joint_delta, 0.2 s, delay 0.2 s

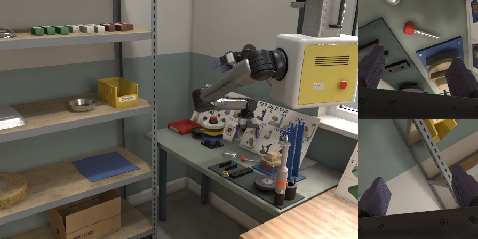R joints 49 -11 -47 99 20 -75 40, 526 204 503, 57 66 -49, -57 75 35, 94. L joints 52 26 -89 97 60 -80 -121, 410 65 139, -10 -3 -99, -24 -97 5, 94. Torso joints 455. Base. Camera -1289 994 888, 90 -28 -33, -29 -96 2

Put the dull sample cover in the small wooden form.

R500500500500500500500500 L512491470356501591242500 B500500500
